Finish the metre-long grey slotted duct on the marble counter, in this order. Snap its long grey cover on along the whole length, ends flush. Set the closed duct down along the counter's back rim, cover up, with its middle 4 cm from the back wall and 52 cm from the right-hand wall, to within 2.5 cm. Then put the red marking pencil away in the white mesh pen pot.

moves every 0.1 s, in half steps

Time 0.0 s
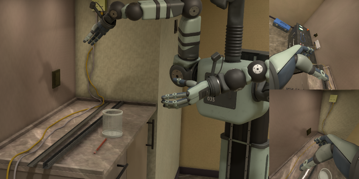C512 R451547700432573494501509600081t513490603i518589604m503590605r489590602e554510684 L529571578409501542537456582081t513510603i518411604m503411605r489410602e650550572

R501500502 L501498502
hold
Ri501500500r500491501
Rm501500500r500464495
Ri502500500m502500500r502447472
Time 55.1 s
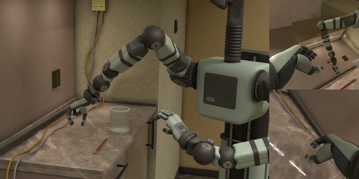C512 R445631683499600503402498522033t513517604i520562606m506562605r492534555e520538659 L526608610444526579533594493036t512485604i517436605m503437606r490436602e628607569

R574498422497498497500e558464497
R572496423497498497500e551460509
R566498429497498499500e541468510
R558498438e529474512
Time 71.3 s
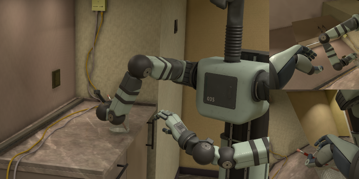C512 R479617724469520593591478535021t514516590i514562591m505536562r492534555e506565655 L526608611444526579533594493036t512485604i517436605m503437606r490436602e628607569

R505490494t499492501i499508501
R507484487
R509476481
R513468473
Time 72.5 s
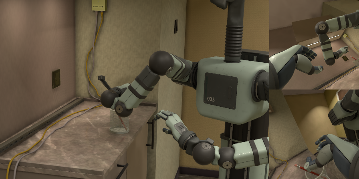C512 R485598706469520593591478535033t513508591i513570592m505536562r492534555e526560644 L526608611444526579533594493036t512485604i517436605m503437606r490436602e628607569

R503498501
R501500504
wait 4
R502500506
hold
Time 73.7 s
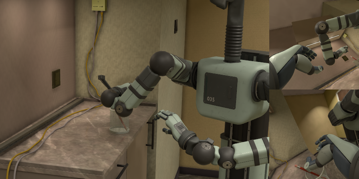C512 R485598706469520593591478535033t513508591i513570592m505536562r492534555e526560644 L526608611444526579533594493036t512485604i517436605m503437606r490436602e628607569

hold
hold
hold
hold
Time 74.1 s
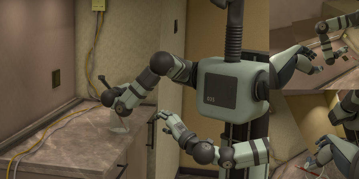C512 R485598706469520593591478535033t513508591i513570592m505536562r492534555e526560644 L526608611444526579533594493036t512485604i517436605m503437606r490436602e628607569

done
